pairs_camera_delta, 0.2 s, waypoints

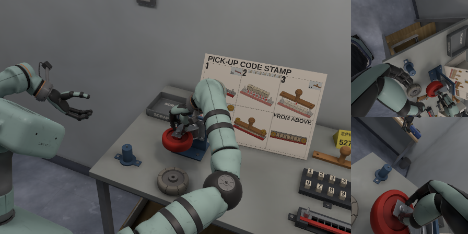R 10 41 1106, -2 80 60, -78 -39 49, 9, tips 13 24 104, 13 55 105, 6 36 61. L -270 -38 1064, 100 2 1, 3 -80 -60, 45, tips 13 -11 104, 18 -68 105, 4 -68 105. Base. Camera 1682, 3 -80 -60

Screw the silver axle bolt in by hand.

R: position x=-1 y=+0 z=+1 rotation rx=+0.7 ry=-20.0 rz=-15.0 grip=+1 thumb thumb_x=+0 thumb_y=+0 thumb_z=+0 index index_x=+0 index_y=+1 index_z=+0 middle middle_x=-1 middle_y=+1 middle_z=+1 | L: position x=-1 y=+0 z=+0 rotation rx=+0.0 ry=+0.1 rz=+0.0 grip=+1 thumb thumb_x=+0 thumb_y=+0 thumb_z=+0 index index_x=+0 index_y=+0 index_z=+0 middle middle_x=+0 middle_y=+0 middle_z=+0 | base forward=+0 left=+0 turn_left=+0.0
